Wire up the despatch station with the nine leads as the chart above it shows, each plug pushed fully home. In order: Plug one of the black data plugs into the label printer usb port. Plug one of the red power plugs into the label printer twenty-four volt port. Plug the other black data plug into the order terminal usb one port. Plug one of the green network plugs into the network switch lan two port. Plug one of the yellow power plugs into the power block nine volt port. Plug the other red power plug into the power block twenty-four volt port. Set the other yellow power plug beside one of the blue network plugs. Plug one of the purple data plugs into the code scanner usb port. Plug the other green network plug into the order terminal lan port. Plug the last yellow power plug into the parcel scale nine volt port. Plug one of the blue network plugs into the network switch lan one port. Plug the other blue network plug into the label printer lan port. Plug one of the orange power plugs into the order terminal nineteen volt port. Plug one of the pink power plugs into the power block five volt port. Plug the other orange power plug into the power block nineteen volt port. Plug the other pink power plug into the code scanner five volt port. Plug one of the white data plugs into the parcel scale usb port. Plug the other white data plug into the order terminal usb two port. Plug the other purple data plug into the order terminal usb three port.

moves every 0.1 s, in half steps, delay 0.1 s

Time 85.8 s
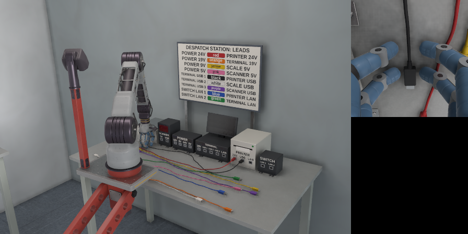C518 R446712757500600500441500419025t519479646i518520646m482521646r482480646e440572703

Ri500501500
Rt500501500i500499500m500499500r500501500
Rt500505500i500495500m500495500r500504500
R500504500
Rt500505500i500495500m500495500r500504500
Rt500505500i500496500m500496500r500504500
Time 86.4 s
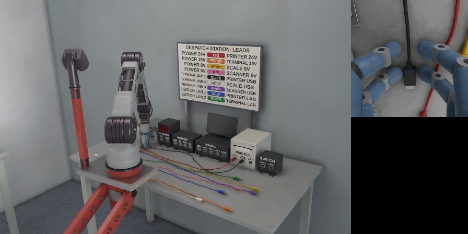C518 R446712757500600500441500419016t519484646i518516646m482516646r482483646e440572703

Ri500496500m500496500r500504500
Rt500504500i500496500m500499500r500504500
Rt500503499i500495498m500494498r500506498
Rt500511495i500484492m500482492r500518492
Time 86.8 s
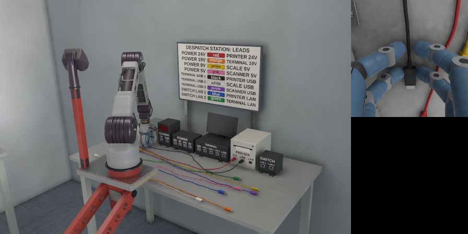C518 R446712757500600500441500419007t519489646i518512646m482516647r482485647e440572703

Rt500517490i500475485m500471485r500528485
Rt500518490i500476486m500468483r500531483
Rt500516492
hold
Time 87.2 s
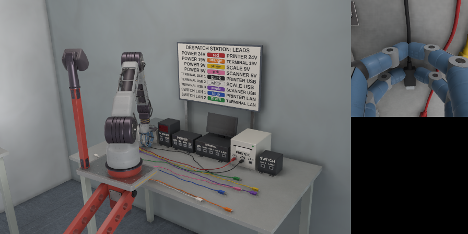C518 R446712757500600500441500419000t519494644i518504642m482513645r482486645e440572703

hold
Rt500516491
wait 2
R500482497
R501460496500502500500
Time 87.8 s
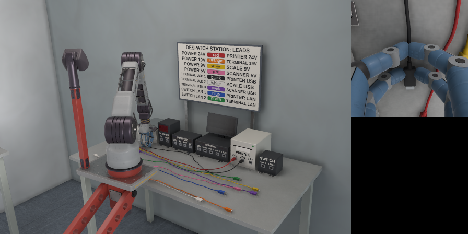C518 R446712757500600500441500419000t519495644i518504642m482513645r482486645e440571703

R509432487500508500500
R526422474500516500500
R560440447500536500500
R591472422500554500500
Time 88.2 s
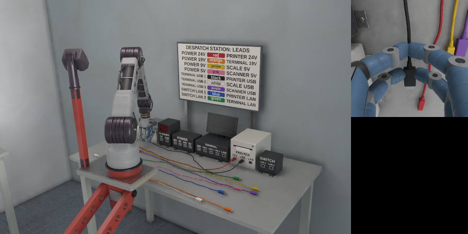C518 R450698753500600501434501424000t519494644i518504642m482513645r482486645e443560693

R606490411500564500500
R608492409500566500500
R609494408498566499500
R609492408498566499500
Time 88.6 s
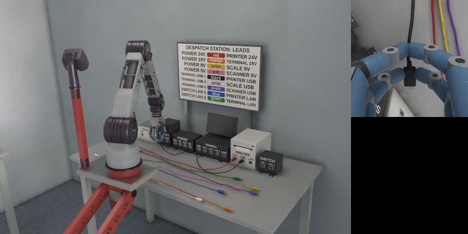C518 R472696734500600501407500462000t519494644i518504642m482513645r482486645e456554682

R608492409498566499500
R608492409500566500500
R608494409498566499500
R608494409498564499500
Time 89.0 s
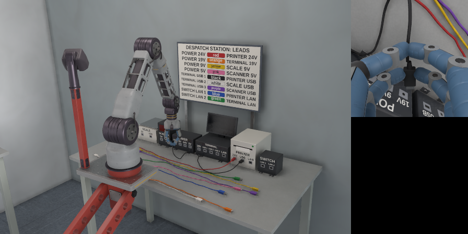C518 R495694714500600501400500510000t519494644i518504642m482513645r482486645e469550671

R608494409498564499500
R606498415498562499500
R590522448498548499500
R572548485498532499500
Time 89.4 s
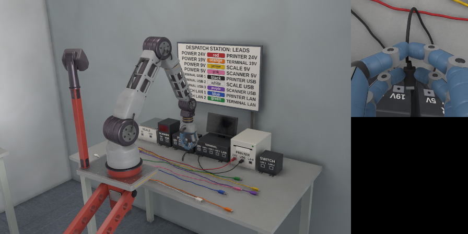C518 R517694696500600501415500553000t519494644i518504642m482513645r482486645e481552662

R547554509498516499500
R526542516
R509524511
hold
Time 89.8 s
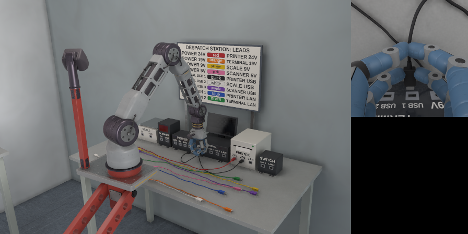C518 R525703697500600500421500561000t519494644i518504642m482513645r482486645e488558666

R499500502
hold
hold
hold
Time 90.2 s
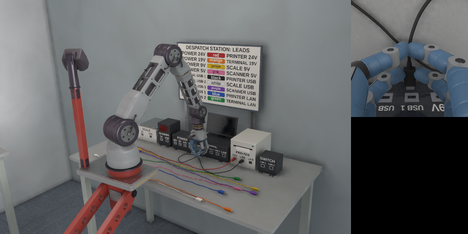C518 R526704698501600500421500561000t519494644i518504642m482513645r482486645e489559667

hold
R504498508497500500500
R510496517494500501500
R512496521496500502500
R510498517
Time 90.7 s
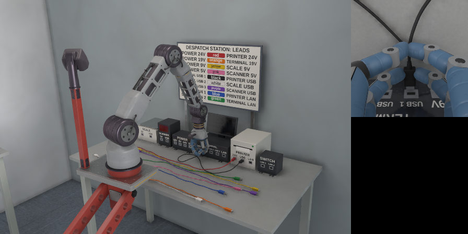C518 R527703700500600498421501561000t519494644i518504642m482513645r482486645e489560669

R511498515
R510500514
R511500515
R513500516
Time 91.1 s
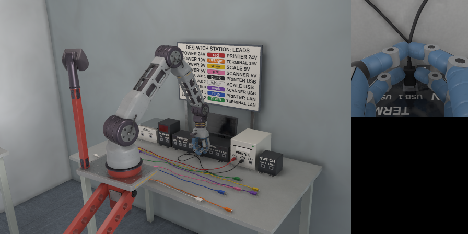C518 R529703702499600497421501561000t519494644i518504642m482513645r482486645e490561670

hold
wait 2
Ri500478488
R504498505t500509494i500486493m500477489r500523489
R503498502t500497499i500502500m500493497r500508497
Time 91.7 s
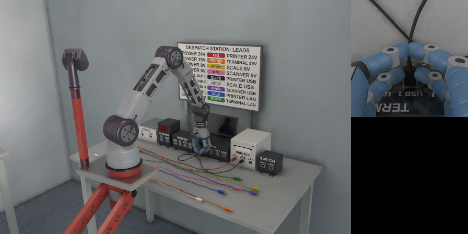C518 R529703703499600497421501561000t519494644i518504643m482513645r482486646e490562670

R502500501t500488502i500513504m500504501r500496501
R502500501t500488503i500516504m500506501r500495501
Ri500512503m500506501r500494501
Ri500505501m500504501r500497501
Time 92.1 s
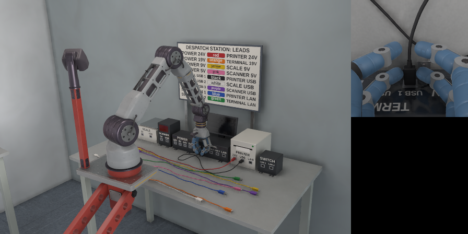C518 R529703703499600498421501561020t519482647i518518646m482518646r482482647e490562670

Rm500501500r500499500
R500498500t500499500i500502500m500501500r500499500
R498484496t500495500i500505500m500504500r500496500
R492468490t500492500i500508500m500508500r500492500
R480454466500506500500t500491500i500509500m500509500r500491500
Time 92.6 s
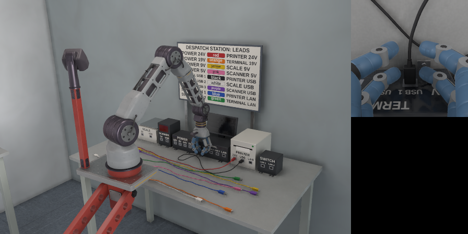C518 R529701703500600498421501561028t519478647i518522647m482522647r482478647e488560668

R470450442500514500500
R487464432500532500500i500504500
R513486436500550500500
R529498442500558500500
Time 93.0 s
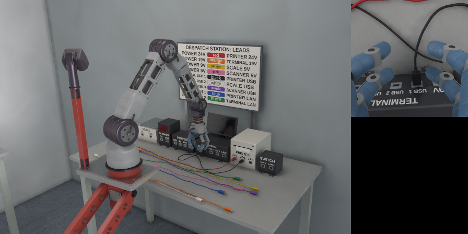C518 R526693692500600498432501573043t519470647i518529647m482530647r482471647e485552659

R530498443500560500500
R532500444500562500500
R532500444500562500500
R532500447500560500500
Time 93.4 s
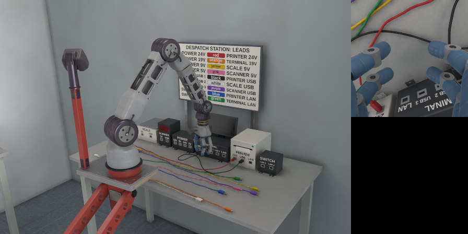C518 R532693679499600499471500596044t519470647i518530647m482530647r482470647e488551652

R534502445500560497500
R536506438500560497500
R541512428500560500500
R546522420500556500500
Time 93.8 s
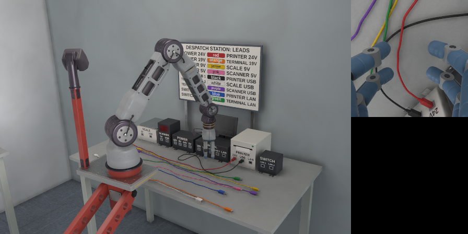C518 R540693667499600500515500599044t519470647i518530647m482530647r482470647e493552645

R548530418498548499500
R537528433498534499500
R525520457498520499500
R511510481
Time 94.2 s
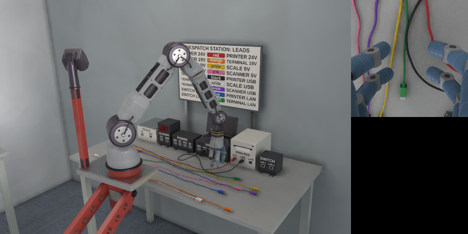C518 R548699652499600500544500590044t519470647i518530647m482530647r482470647e501556638

R503502495
R500500500501500498500
R500500500
R500500500500500500500
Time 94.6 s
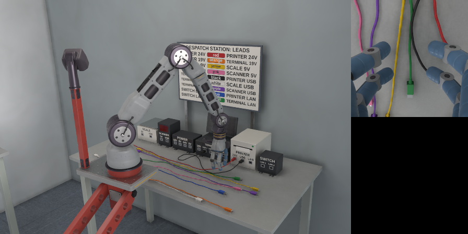C518 R549700650500600500546500589044t519470647i518530647m482530647r482470647e501556638

hold
R500500500
R501500498t500503500i500498500m500498500r500502500
R513504492t500506500i500495500m500494500r500506500
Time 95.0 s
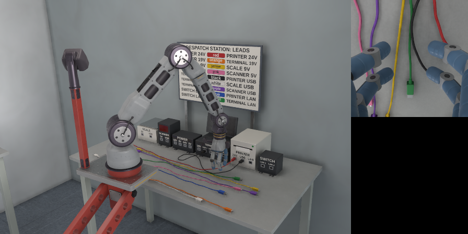C518 R549700650500600500546500589043t519470647i518530647m482530647r482470647e501556638

R530512485500502500500
R554522472500504500500t500506500i500495500m500494500r500506500
R570530466500506500500t500505500i500495500m500495500r500505500
R561540469i500495500m500496500
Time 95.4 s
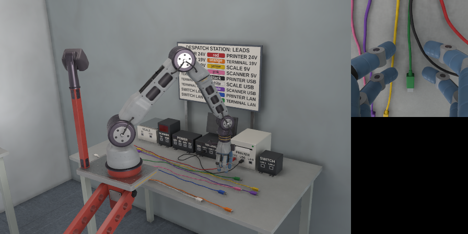C518 R557703646500600500548500588030t519478647i518524647m482523647r482477647e505560636

R539544479498504499500t500506498i500491498m500491497r500509497
R518540488t499500500i500498500m500499500r500501500
R507530497t500499500
R502516501r500497501
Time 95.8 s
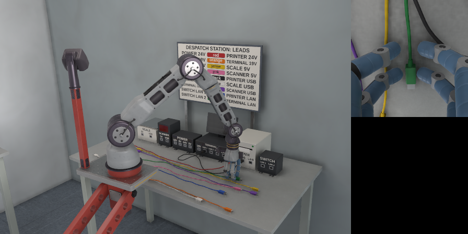C518 R565712642500600499550501587022t518481646i518519646m482519646r482481646e515569634

Rt500499500
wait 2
Rt500503500i500497500m500497500r500503500
R500504500t500505500i500496500m500496500r500505500
Rm500496500
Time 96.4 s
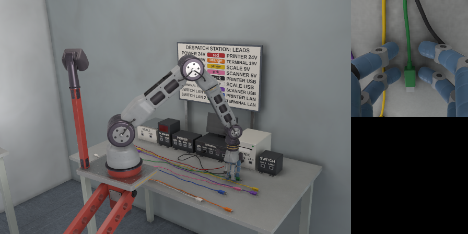C518 R565712642500600500550500587020t518482646i518518646m482518646r482482647e515569634

Rt500505500i500496500m500496500r500505500
Rt500505500i500496500m500496500r500505500
Rt500505500i500496500m500496500r500505500
Ri500496500m500501500r500499500
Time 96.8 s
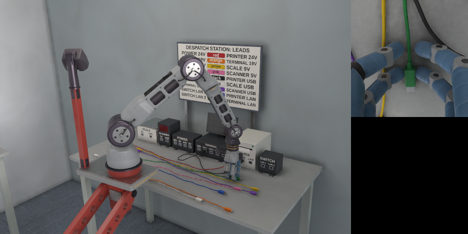C518 R565712642500600499550500587009t518488646i518513646m482515647r482486647e515569634

Rt500504498i500494498m500493497r500508497
Rt500512494i500483492m500480491r500520491
Rt500519490i500474485m500470485r500531484
Rt500518490i500475485m500468483r500532482
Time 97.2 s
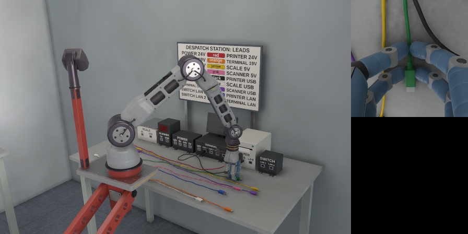C518 R565712642500600499550501587000t518494644i518507644m482513646r482488646e515570634

hold
hold
R500482500
R500460500502498501500
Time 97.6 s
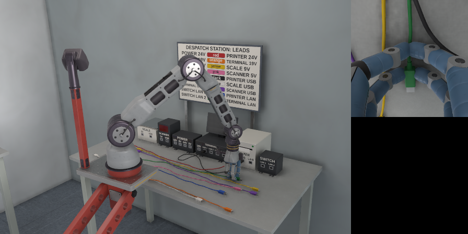C518 R565712642500600499550501587000t518496644i518506644m482512646r482488646e514569634

R508432496502488501500
R520420492500476500500
R538438488500458500500
R551470482500442500500
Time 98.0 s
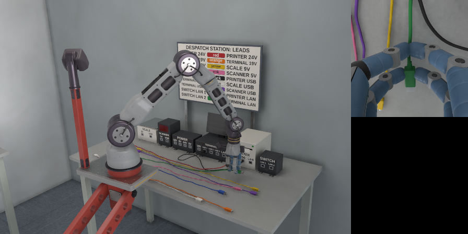C518 R568698641500600500539500592000t518496644i518506644m482512646r482488646e509562631

R558490480500434500500
R558492480500434500500
R561494479500434500500
R561492479500434500500
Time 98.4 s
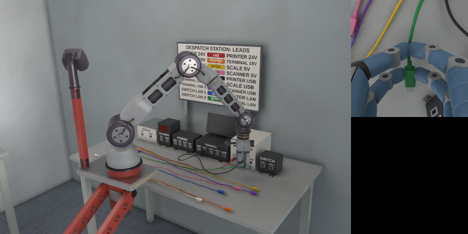C518 R580695637500600500493500600000t518496644i518506644m482512646r482488646e514567629

R558492480498434499500
R558492480500432497500
R558494480501432498500
R560500484500436500500
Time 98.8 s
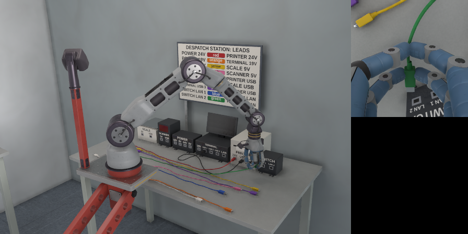C518 R592694632501600500446500584000t518496644i518506644m482512646r482488646e519573626

R559524500498448499500
R553548515498464499500
R536554523500482500500
R522542521501494498500
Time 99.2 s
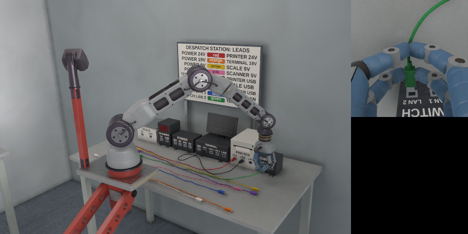C518 R603698632500600500423501563000t519496644i518506644m482512646r482488646e525582627

R510522514
R504508505
R500500500
hold
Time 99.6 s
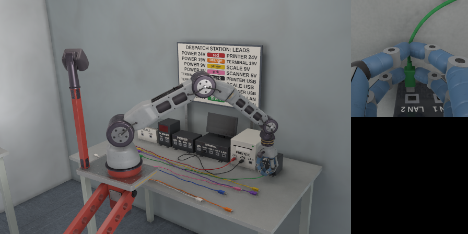C518 R606704635501600500421501561000t519496644i518506644m482512646r482488646e527588628

hold
R503498507
R507498515
R507498517499500502500
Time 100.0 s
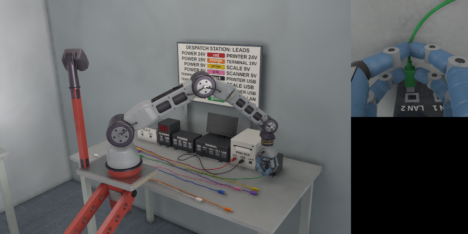C518 R606704636501600500421501561000t519496644i518506644m482512646r482488646e528588629

R508500516
R511500512
R509500511
R509498511
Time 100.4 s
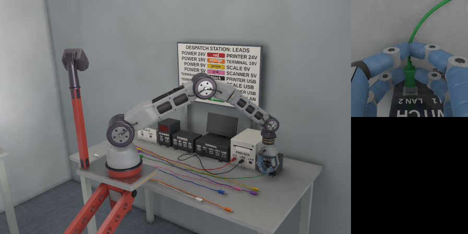C518 R608704639500600500421501561000t519496644i518506644m482512646r482488646e528590631

R510500514
R511500515
R511500515
hold
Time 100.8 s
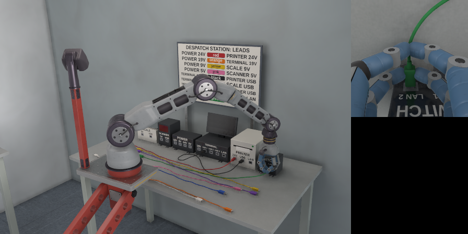C518 R609704641500600499421500561000t519496644i518506644m482513646r482488646e529592632

hold
R505498506
hold
Rr500531483
R504498505t500509495i500484491m500477489r500524489
R502498504t500497500i500499499m500493497r500508497
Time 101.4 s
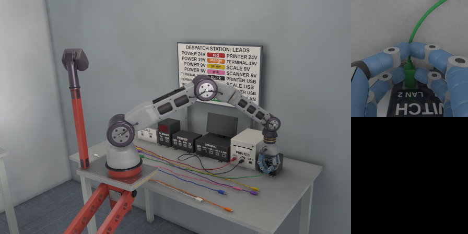C518 R610704641500600499421500561000t519496644i518506644m482512646r482488646e529593632

R502500501t500488502i500511502m500504500r500496500
R502500501t500488503i500512503m500506501r500494501
Rt500491502m500505501
Ri500505501r500497500
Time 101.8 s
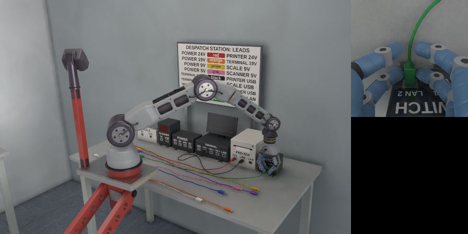C518 R610704642500600500421501561017t519483647i518516646m482518646r482483647e529592632

Rm500501500
hold
R498498499t500499500i500502500m500501500r500499500
R498484496t500495500i500505500m500505500r500495500
R492468490t500492500i500508500m500508500r500492500
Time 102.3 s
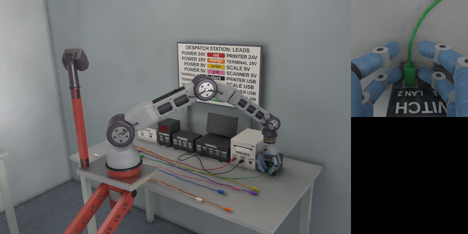C518 R610703641501600500421501561024t519480647i518520647m482520647r482480646e529591632

R475452470500504500500t500490500i500510500m500510500r500490500
R457446453500512500500
R449464457500530500500
R450490474500548500500
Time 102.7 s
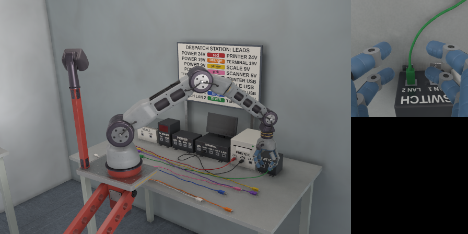C518 R602693634501600500428501569043t519470647i518529647m482529647r482471647e523579627

R453506487499558502500
R455506491499562502500
R457510495500562500500
R456508493500560500500
